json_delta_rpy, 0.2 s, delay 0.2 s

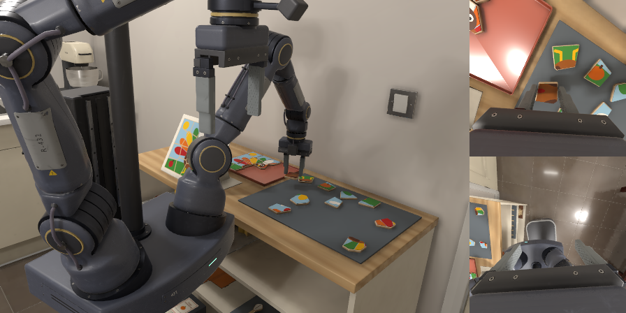R 354 -129 453, 0 0 -100, 0 -100 0, 110. L 133 613 61, 0 0 -100, 99 17 0, 44. Base. Camera 644 -570 587, -51 79 -35, 84 55 2

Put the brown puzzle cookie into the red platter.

{"left": {"position": {"x": -25.1, "y": 6.2, "z": 0.0}, "rotation": {"roll": -0.1, "pitch": -0.1, "yaw": -15.0}, "grip": 0.35}}
